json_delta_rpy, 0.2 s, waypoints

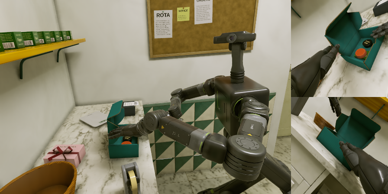R 493 -4 7, 48 24 -85, 75 39 53, 30, tips 55 104 74, 27 145 95, 4 152 103, -17 145 98, -40 124 85. L 559 243 125, 21 -12 -97, -84 48 -24, 30, tips 56 -104 74, 25 -143 97, 5 -153 102, -18 -145 98, -40 -121 88. Base. Camera 420 964 608, 7 -94 -34, -100 -5 -7

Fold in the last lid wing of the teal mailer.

{"right": {"position": {"x": -1.5, "y": -0.5, "z": -10.6}, "rotation": {"roll": -0.6, "pitch": 2.3, "yaw": 0.2}, "grip": 0.27, "thumb": {"thumb_x": 0.5, "thumb_y": 0.4, "thumb_z": 0.0}, "index": {"index_x": 1.0, "index_y": -9.1, "index_z": 9.9}, "middle": {"middle_x": 1.0, "middle_y": 1.1, "middle_z": -0.7}, "ring": {"ring_x": -0.9, "ring_y": -1.5, "ring_z": 1.2}, "little": {"little_x": 0.0, "little_y": -7.0, "little_z": 7.0}}, "left": {"position": {"x": -4.9, "y": -36.8, "z": 4.3}, "rotation": {"roll": -0.1, "pitch": 0.0, "yaw": 4.5}, "grip": 0.32, "thumb": {"thumb_x": 0.0, "thumb_y": 0.1, "thumb_z": 0.1}, "index": {"index_x": 4.6, "index_y": -0.3, "index_z": -0.1}, "ring": {"ring_x": 0.0, "ring_y": -0.5, "ring_z": -0.4}, "little": {"little_x": -0.6, "little_y": -2.3, "little_z": -3.4}}}
